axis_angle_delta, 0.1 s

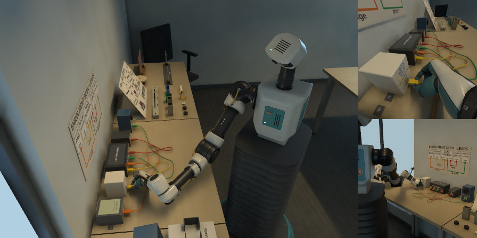R 545 -482 35, 38 -54 -76, -80 -59 2, 1, tips 14 37 123, 15 61 126, 7 45 63, -10 43 56, -22 42 51. Base. Camera 1117 217 1048, -66 -48 -58, -57 82 -1

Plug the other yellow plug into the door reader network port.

position: 0.4 -0.1 0.0; rotation: 0.02 -0.03 1.00 0.2; gripper: 0.0; thumb: 0.6 2.9 -1.4; index: 0.6 -3.2 -1.6; middle: 0.0 0.0 0.0; ring: 0.0 0.0 0.0; little: 0.0 0.0 0.0
base: 0.0 0.0 0.0
